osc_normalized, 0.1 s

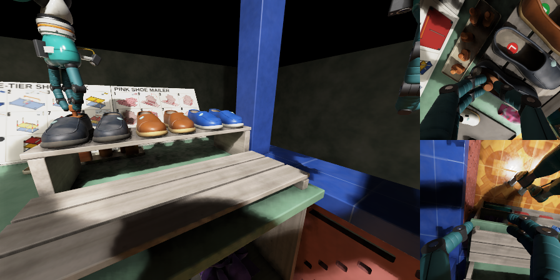R 376 -252 204, 0 1 -100, -68 74 1, 59, tips 0 -39 146, 12 37 147, -12 37 147. L 582 346 191, 3 3 -100, -46 -88 -5, 12, tips 0 14 146, 12 -14 146, -12 -16 147. Base. Head 0 15. Camera 190 0 204, 97 0 -26, 0 -100 0

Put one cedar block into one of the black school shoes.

[0.000, 0.000, 0.000, 0.000, 0.000, 0.000, 0.06, 0.000, 0.000, 0.000, 0.000, 0.000, 0.000, 0.000, 0.000, 0.000, 0.000, 0.000, 0.000, 0.000, 0.000, 0.000, 0.69, 0.000, 0.000, 0.000, 0.000, -0.011, 0.000, 0.000, -0.010, 0.000, 0.000, 0.000, 0.000, 0.000, 0.000]
